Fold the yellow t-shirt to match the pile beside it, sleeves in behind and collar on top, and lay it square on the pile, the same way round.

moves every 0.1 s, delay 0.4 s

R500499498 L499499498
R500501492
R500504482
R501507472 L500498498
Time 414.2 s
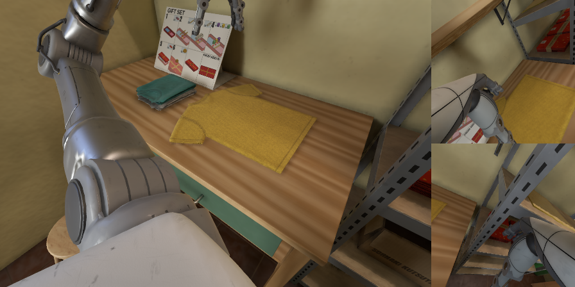C543 R590540295500600500586500550104t509490633i525612635m507613635r489613631e617494210 L502529391500600500414500449104t509510633i525388635m507387635r489387631e420539359 E561543

R502508465
R502509461
R501511458
R501512455
R502512453
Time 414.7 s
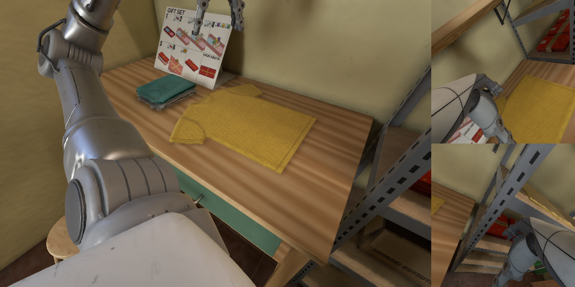C543 R591542287500600500586500550104t509490633i525612635m507613635r489613631e619494205 L502529391500600500414500449104t509510633i525388635m507387635r489387631e420539359 E561543

R502511454
R502511455
R502511457
R502511459e497508458
R501509464e495506461
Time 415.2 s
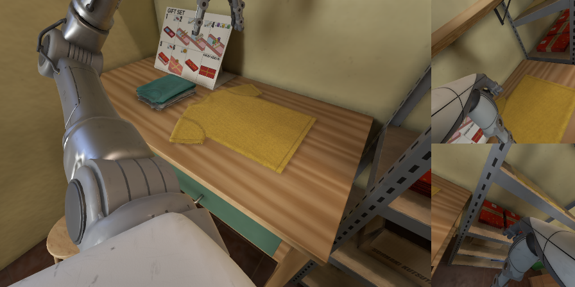C543 R593548265500600501586499550104t509490633i525612635m507613635r489613631e624498186 L502529391500600500414500449104t509510633i525388635m507387635r489387631e420539359 E561543

R501507469
R500505479
hold
R500500498
hold
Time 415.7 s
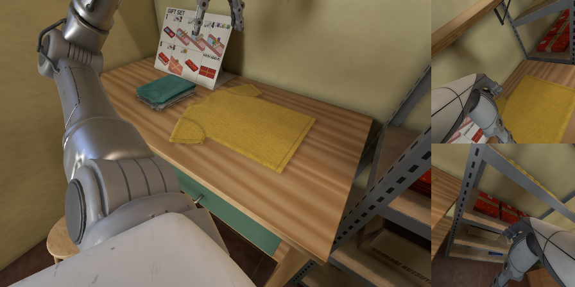C543 R594554245500600500586500551104t509490633i525612635m507613635r489613631e624502164 L502529391500600500414500449104t509510633i525388635m507387635r489387631e420539359 E561543

hold
hold
R499499498
R499498497
hold
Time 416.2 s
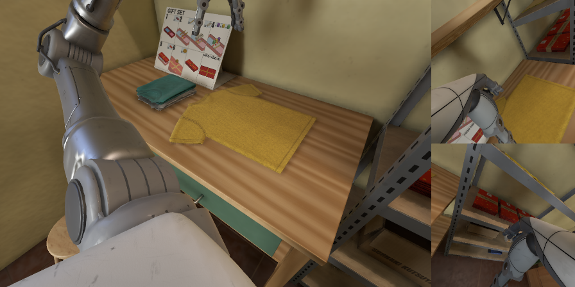C543 R594555242500600500586500550104t509490633i525612635m507613635r489613631e623503158 L502529391500600500414500449104t509510633i525388635m507387635r489387631e420539359 E561543

R500499498
hold
hold
hold
R499496498e500497500 L499496499e500496500
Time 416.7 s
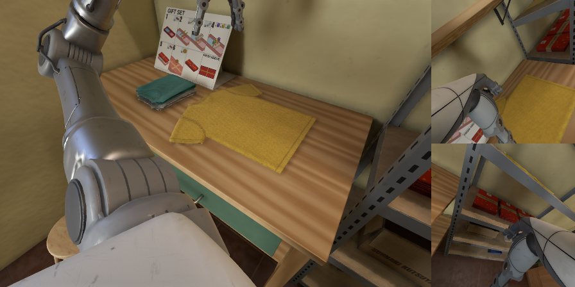C543 R594555241500600500586500550104t509490633i525612635m507613635r489613631e623503158 L502529391500600500414500449104t509510633i525388635m507387635r489387631e420539359 E561543

R499491498e500492500 L499490499e500491500
R500485499e500486500 L500484498e500485500
R500481499e500482500 L500480498e501481500
R500476499e500479499 L500475498e502478501
R499474498e500478499 L499473499e502476501
R499476498e500479500 L499476499e501477500
R500479498e501480500 L500479498e500479500
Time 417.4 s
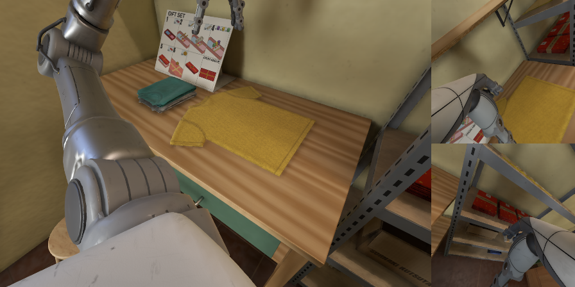C543 R594554241500600500586500550104t509490633i525612635m507613635r489613631e622504157 L502529391500600500414500449104t509510633i525388635m507387635r489387631e420540359 E561543

R500479499e501480501 L500479498e500479500
R500478499e501479501 L500477498e501478500
R499478499e500479500 L499476498e501478500
R499481498e500481500 L499479498e500480500
R499482498e501482500 L500481499e500481500
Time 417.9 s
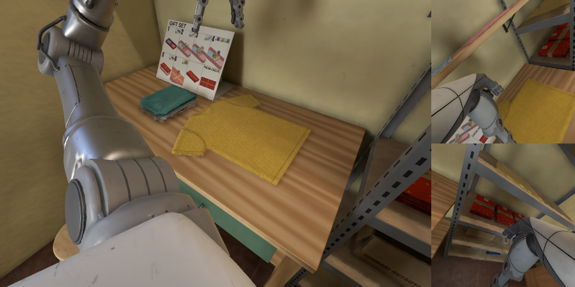C543 R594553241500600500586500550104t509490633i525612635m507613635r489613631e622504157 L502528391500600500414500449104t509510633i525388635m507387635r489387631e421539359 E561543

R500481499e501481501 L500481499e500481500
R500479499e501480501 L500479498e500480500
R500478498e501479500 L499478498e500479500
R499477498e500478500 L499476498e500477500
R499479498e501479501 L499478498e500478500
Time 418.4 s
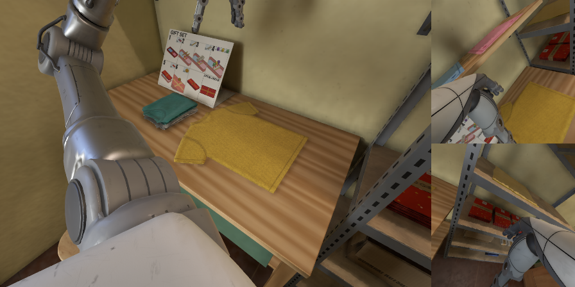C543 R594553241500600500586500550104t509490633i525612635m507613635r489613631e622504157 L502527391500600500414500449104t509510633i525388635m507387635r489387631e421539359 E561543

R499478499e501479501 L500477498e501478500
R500478499e500479500 L500477499e501478500
R500479499e500480500 L500479499e500479500
R500480498e501481500 L499480498e500480500
R499481498e502481501 L499481498e499481500
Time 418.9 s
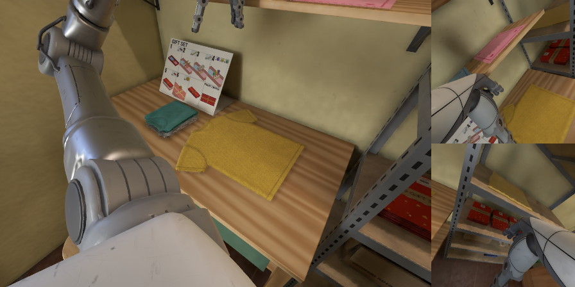C543 R594553241500600500586500550104t509490633i525612635m507613635r489613631e622504157 L502528391500600500414500449104t509510633i525388635m507387635r489387631e420539359 E561543

R499485498e502481502 L499484498e498482499
R499491499e502488501 L500489498e497488500
R500496499e501495501
hold
hold
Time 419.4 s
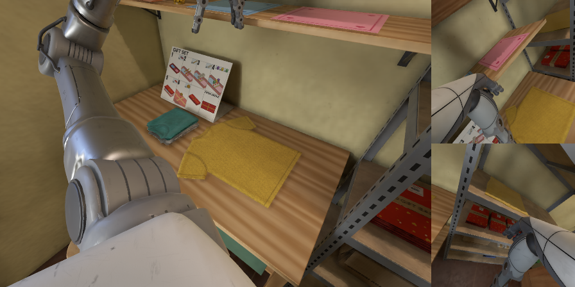C543 R594554241500600500586500550104t509490633i525612635m507613635r489613631e622504157 L502528391500600500414500449104t509510633i525388635m507387635r489387631e420540359 E561543

hold
hold
B500503503
R499499498 B501511510
B502523519
B503535529
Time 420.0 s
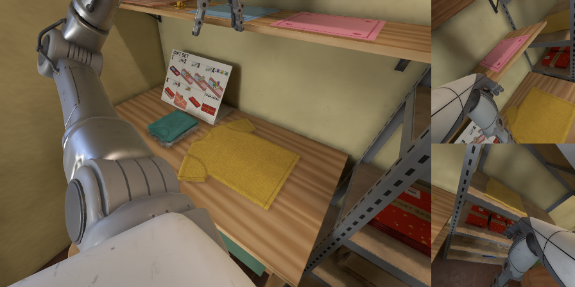C543 R594555241500600500586500550104t509490633i525612635m507613635r489613631e622503157 L502529391500600500414500449104t509510633i525388635m507387635r489387631e420539359 E561543

B504544537
B504552545
L497500501 B504558550
B504562553
B504563554
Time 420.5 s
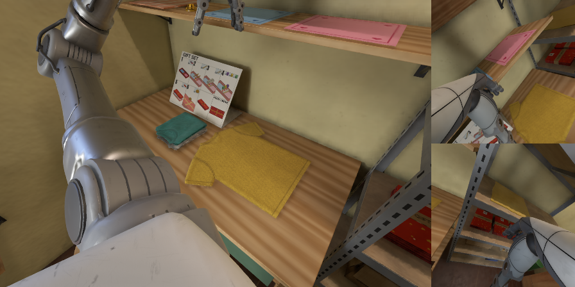C542 R594555242499600500586500550104t509490633i525612635m507613635r489613631e621503159 L502529391500600500414500449104t509510633i525388635m507387635r489387631e419539361 E561543

B504562553
B504559550
B504553545
B503545538
R501499495501500500500 B503535530
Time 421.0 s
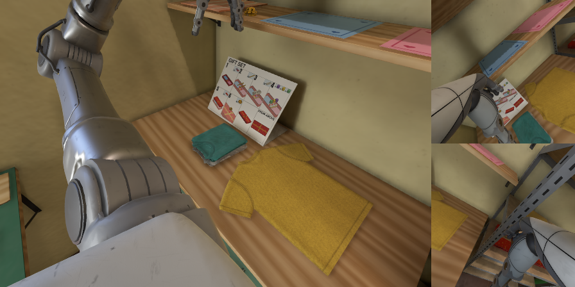C543 R594555241500600500586500550104t509490633i525612635m507613635r489613631e622503157 L502529391500600500414500449104t509510633i525388635m507387635r489387631e419539359 E561543

B502524520
B501512510
hold
hold
hold
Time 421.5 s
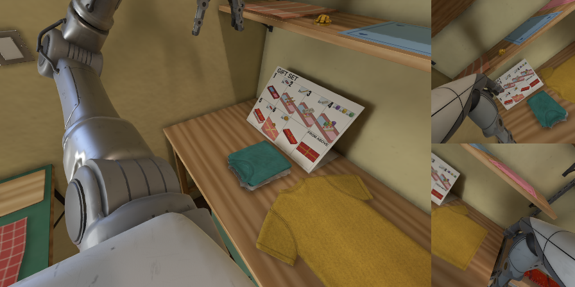C543 R594555241500600499586500550104t509490633i525612635m507613635r489613631e623503155 L502530390500600499414500449104t509510633i525388635m507387635r489387631e420539357 E561543

hold
hold
hold
hold
R500500497
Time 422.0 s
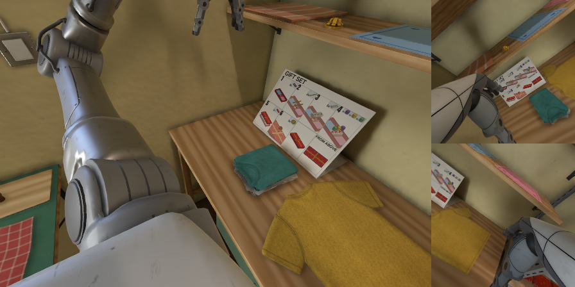C543 R594555241500600500586500550104t509490633i525612635m507613635r489613631e622503157 L502529391500600500414500449104t509510633i525388635m507387635r489387631e419539360 E561543

hold
hold
E496501
E477503
E446507
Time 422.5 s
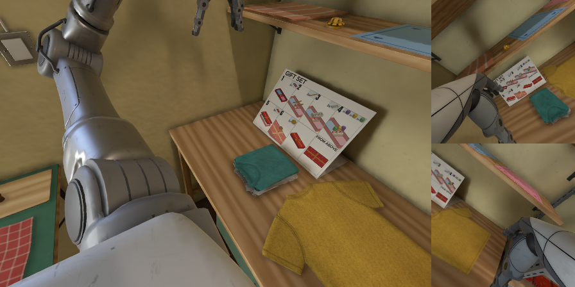C543 R594555241500600500586500550104t509490633i525612635m507613635r489613631e622503157 L502529391500600500414500449104t509510633i525388635m507387635r489387631e420539359 E561543

E411512
E384516
E372517
E379516
E403513
